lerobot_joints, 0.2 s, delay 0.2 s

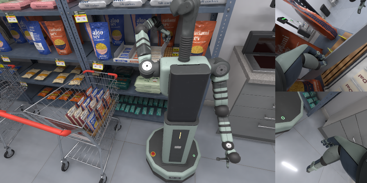R joints -16 13 8 44 16 84 27, -214 -355 481, -19 -13 -97, 94 -30 -15, 81, tips 13 -10 103, 18 89 104, 3 90 105, -11 90 102. L joints 125 12 36 55 -9 -74 -79, 579 60 1059, 3 -3 -100, 17 98 -2, 0, tips 12 -31 105, 20 -42 105, 5 -45 105, -8 -35 48. Torso joints 673. Base. Camera -725 169 1631, 74 11 -67, 8 -99 -8
{"right_j1.pos": -16.0, "right_j2.pos": 12.5, "right_j3.pos": 8.4, "right_j4.pos": 44.1, "right_j5.pos": 15.6, "right_j6.pos": 84.4, "right_j7.pos": 27.3, "right_grip.pos": 100, "right_thumb_x.pos": 12.5, "right_thumb_y.pos": -10.4, "right_thumb_z.pos": 103.3, "right_index_x.pos": 17.7, "right_index_y.pos": 89.0, "right_index_z.pos": 104.3, "right_middle_x.pos": 3.3, "right_middle_y.pos": 89.6, "right_middle_z.pos": 105.3, "right_ring_x.pos": -10.5, "right_ring_y.pos": 89.9, "right_ring_z.pos": 102.2, "left_j1.pos": 124.7, "left_j2.pos": 12.0, "left_j3.pos": 36.4, "left_j4.pos": 54.9, "left_j5.pos": -8.7, "left_j6.pos": -73.8, "left_j7.pos": -79.4, "left_grip.pos": 0, "left_thumb_x.pos": 11.6, "left_thumb_y.pos": -31.2, "left_thumb_z.pos": 104.5, "left_index_x.pos": 19.6, "left_index_y.pos": -42.1, "left_index_z.pos": 105.5, "left_middle_x.pos": 4.6, "left_middle_y.pos": -44.8, "left_middle_z.pos": 104.9, "left_ring_x.pos": -8.2, "left_ring_y.pos": -34.8, "left_ring_z.pos": 48.1, "t1.pos": 672.8, "forward.pos": 0.0, "left.pos": 0.0, "turn_left.pos": 0.0}

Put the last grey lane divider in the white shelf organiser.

{"right_j1.pos": -16.1, "right_j2.pos": 12.5, "right_j3.pos": 8.3, "right_j4.pos": 44.0, "right_j5.pos": 15.6, "right_j6.pos": 84.4, "right_j7.pos": 27.3, "right_grip.pos": 100, "right_thumb_x.pos": 12.5, "right_thumb_y.pos": -10.3, "right_thumb_z.pos": 103.3, "right_index_x.pos": 17.8, "right_index_y.pos": 89.0, "right_index_z.pos": 104.3, "right_middle_x.pos": 3.3, "right_middle_y.pos": 89.6, "right_middle_z.pos": 105.3, "right_ring_x.pos": -10.6, "right_ring_y.pos": 89.9, "right_ring_z.pos": 102.2, "left_j1.pos": 119.6, "left_j2.pos": 14.2, "left_j3.pos": 36.3, "left_j4.pos": 49.9, "left_j5.pos": -10.9, "left_j6.pos": -76.5, "left_j7.pos": -81.8, "left_grip.pos": 0, "left_thumb_x.pos": 14.6, "left_thumb_y.pos": -43.2, "left_thumb_z.pos": 99.5, "left_index_x.pos": 18.7, "left_index_y.pos": -38.7, "left_index_z.pos": 102.7, "left_middle_x.pos": 4.4, "left_middle_y.pos": -40.8, "left_middle_z.pos": 102.9, "left_ring_x.pos": -8.2, "left_ring_y.pos": -35.7, "left_ring_z.pos": 47.1, "t1.pos": 672.9, "forward.pos": 0.0, "left.pos": 0.0, "turn_left.pos": 0.0}
